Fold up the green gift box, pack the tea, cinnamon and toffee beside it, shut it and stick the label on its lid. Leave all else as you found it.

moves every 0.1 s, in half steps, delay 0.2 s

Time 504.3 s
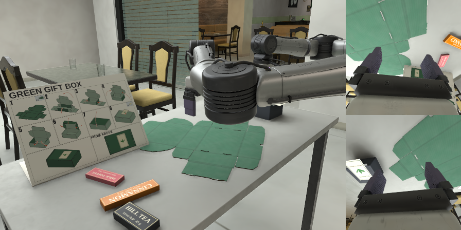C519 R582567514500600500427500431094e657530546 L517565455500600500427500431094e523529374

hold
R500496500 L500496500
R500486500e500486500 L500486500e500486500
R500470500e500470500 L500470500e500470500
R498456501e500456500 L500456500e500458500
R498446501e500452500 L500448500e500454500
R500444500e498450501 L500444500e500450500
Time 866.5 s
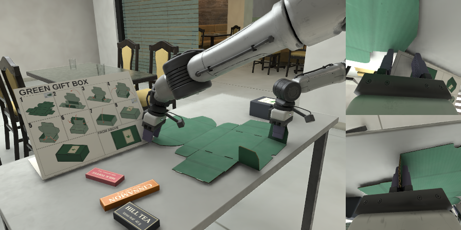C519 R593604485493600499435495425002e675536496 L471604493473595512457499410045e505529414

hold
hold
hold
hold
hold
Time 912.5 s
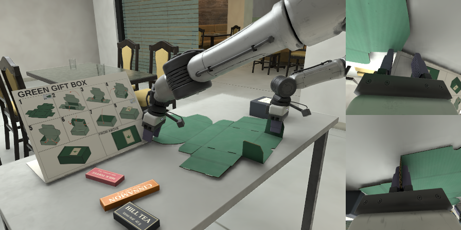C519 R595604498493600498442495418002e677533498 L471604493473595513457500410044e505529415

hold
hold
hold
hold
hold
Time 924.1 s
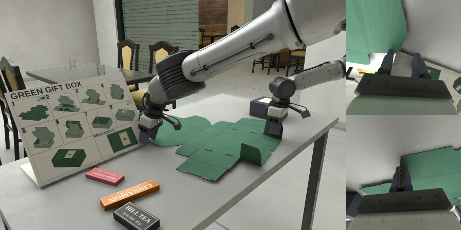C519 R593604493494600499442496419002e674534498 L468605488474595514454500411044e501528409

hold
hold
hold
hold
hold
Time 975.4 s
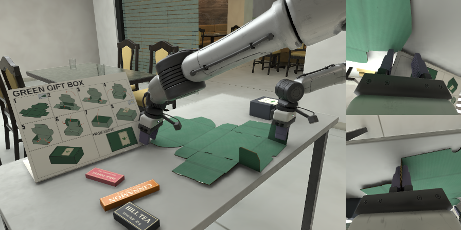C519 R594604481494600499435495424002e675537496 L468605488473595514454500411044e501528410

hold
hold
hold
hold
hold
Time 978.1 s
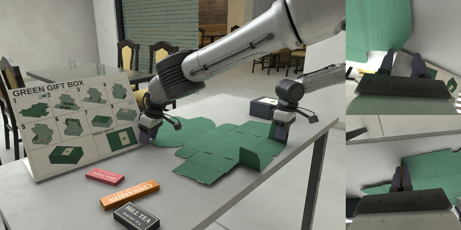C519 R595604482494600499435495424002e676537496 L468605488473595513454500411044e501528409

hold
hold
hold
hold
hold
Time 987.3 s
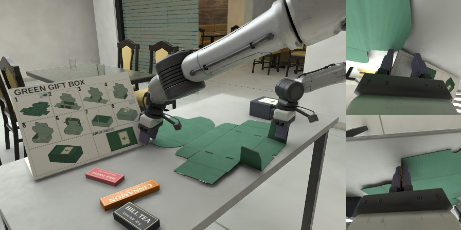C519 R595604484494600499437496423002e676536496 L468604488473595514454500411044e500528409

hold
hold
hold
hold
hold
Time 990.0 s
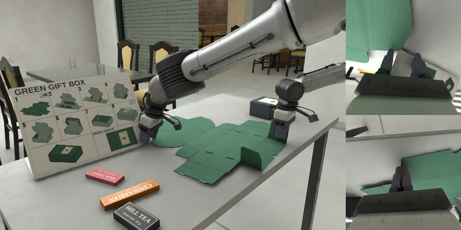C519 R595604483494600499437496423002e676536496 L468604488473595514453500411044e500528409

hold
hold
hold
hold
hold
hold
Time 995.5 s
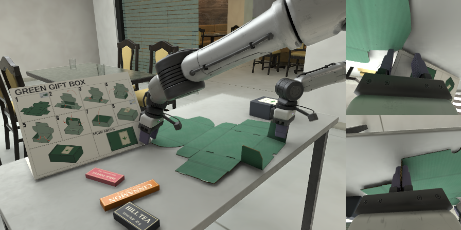C519 R596604486494600499438495421002e677536497 L468604488473595514453500412044e500528409

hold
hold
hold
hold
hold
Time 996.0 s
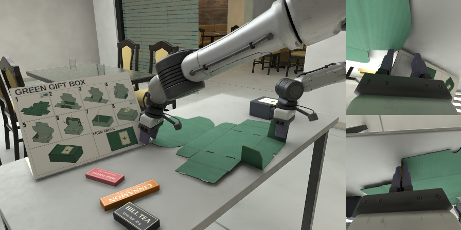C519 R596604486493600499438495421002e677536497 L468604488473595514453500412044e500528409

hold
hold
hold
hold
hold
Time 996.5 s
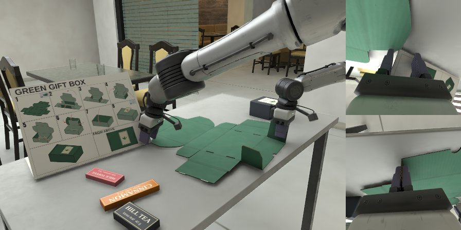C519 R596604486493600499438495421002e677536497 L468604488473595514453500412044e500528409

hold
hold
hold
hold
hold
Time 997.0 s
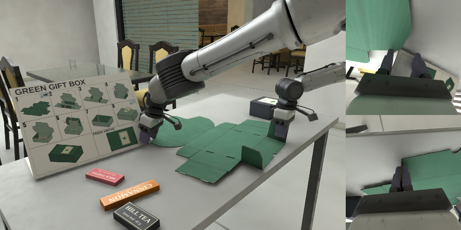C519 R596604486494600499438495421002e677536497 L468604488473595514453500412044e500528409

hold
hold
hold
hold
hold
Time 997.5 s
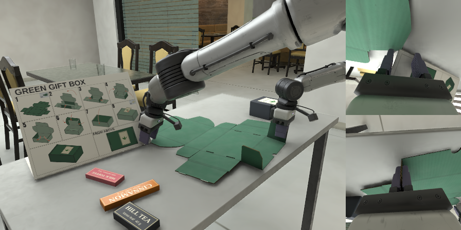C519 R596604486493600499438495421002e677536497 L468604488473595514453500412044e500528409

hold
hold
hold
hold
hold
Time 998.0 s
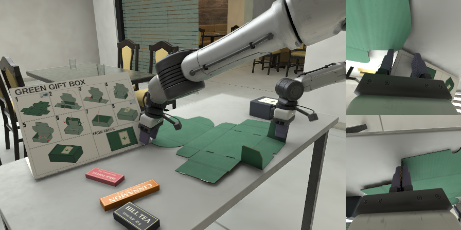C519 R596604486493600499439495421002e677536497 L468604488473595514453500412044e500528409

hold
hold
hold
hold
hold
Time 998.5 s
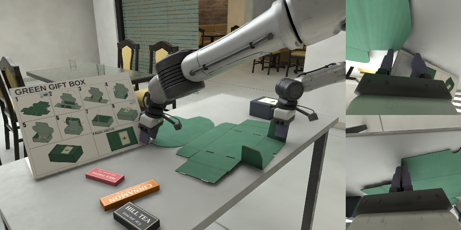C519 R596604486493600499438495421002e677536497 L468604488473595514453500412044e500528409

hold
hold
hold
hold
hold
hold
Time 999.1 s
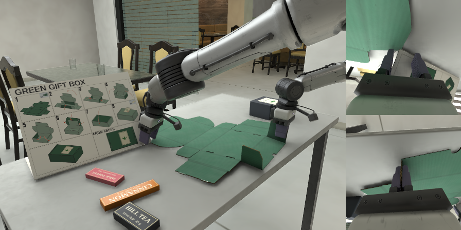C519 R596604486493600499438494421002e678536497 L468604488473595514453500412044e500528409

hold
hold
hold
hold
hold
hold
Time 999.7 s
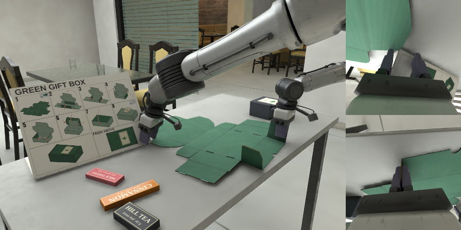C519 R596604486493600499438495421002e677536497 L468604488473595514453500412044e500528409

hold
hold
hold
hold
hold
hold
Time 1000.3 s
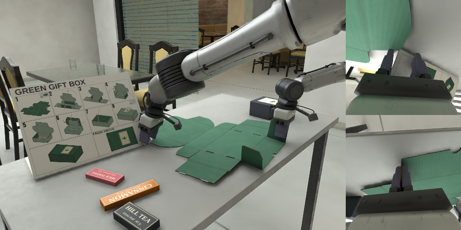C519 R596604486493600499438495421002e677536497 L468604488473595514453500412044e500528409

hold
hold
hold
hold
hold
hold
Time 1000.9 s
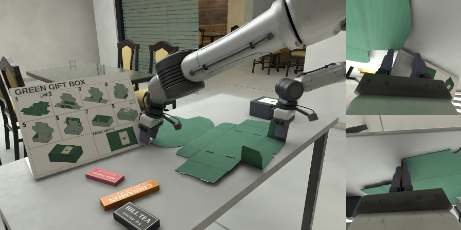C519 R596604486493600499439495421002e677536497 L468604488473595514453500411044e500528409

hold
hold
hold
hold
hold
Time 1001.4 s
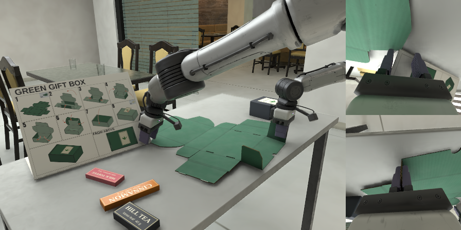C519 R596604486493600499438495421002e677536497 L468604488473595514453500412044e500528409

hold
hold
R538516506
R538516508503508485500
R539516511
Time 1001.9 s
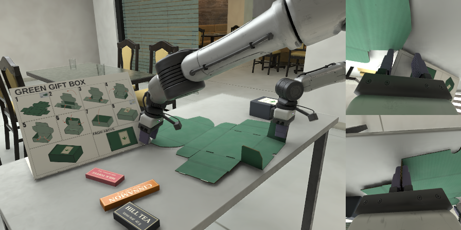C519 R596604486493600499438495421002e677536497 L468604488473595514453500412044e500528409

R541516512503508485500
R542516514
R542514514503506485500
hold
hold
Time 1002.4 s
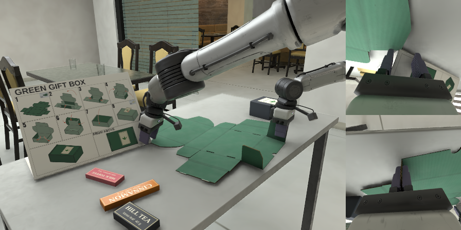C519 R596604487493600498439494421002e678535497 L468604488473595514453500412044e500528409

hold
hold
hold
hold
hold
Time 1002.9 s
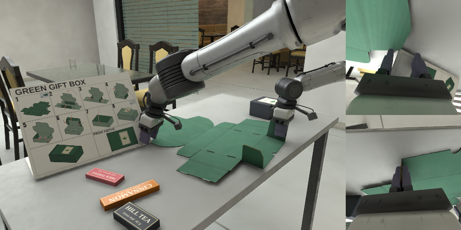C519 R596604488493600499440495420002e678535497 L469604488473595514453500411044e500528409

hold
R539516504
hold
hold
hold
hold
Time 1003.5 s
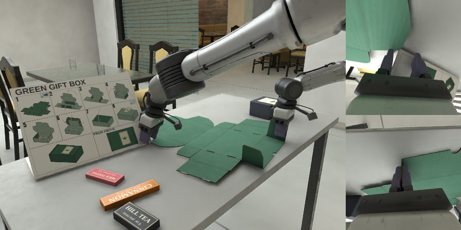C519 R596604488494600499440495420002e678535497 L469604489473595514453500412044e500528409

hold
hold
hold
hold
hold
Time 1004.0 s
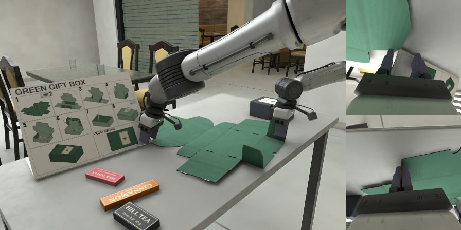C519 R596604488493600499440495420002e678535497 L469604488473595514453500412044e500528409

hold
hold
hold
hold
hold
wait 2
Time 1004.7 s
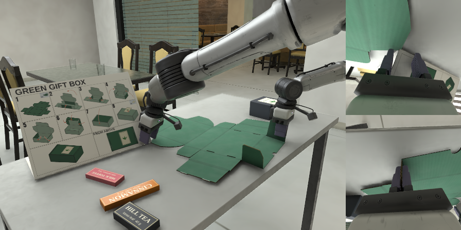C519 R596604488494600499440495420002e677535497 L469604489473595514453500412044e500528409

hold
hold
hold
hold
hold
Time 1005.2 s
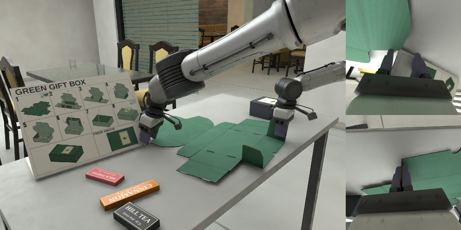C519 R596604488494600499440495420002e678535497 L469604489473595514453500412044e500528409

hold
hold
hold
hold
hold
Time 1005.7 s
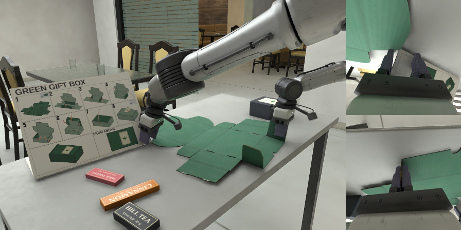C519 R596604488494600499440495420002e678535497 L469604489473595514453500412044e500528409

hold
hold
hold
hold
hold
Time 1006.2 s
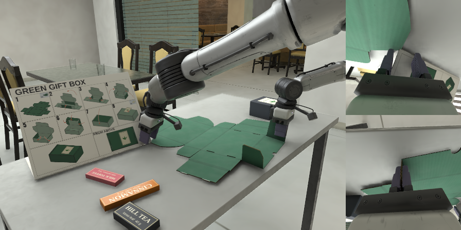C519 R596604488493600499440495420002e678535497 L469604489473595514453500412044e500528409

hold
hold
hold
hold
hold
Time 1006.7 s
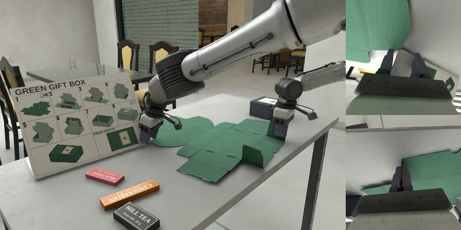C519 R596604488494600499440495420002e678535497 L469604488473595514453500412044e500528409

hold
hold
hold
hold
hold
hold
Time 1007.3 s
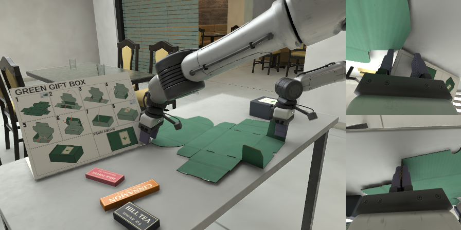C519 R596604488494600499440495420002e678535497 L469604489473595514453500412044e500528409

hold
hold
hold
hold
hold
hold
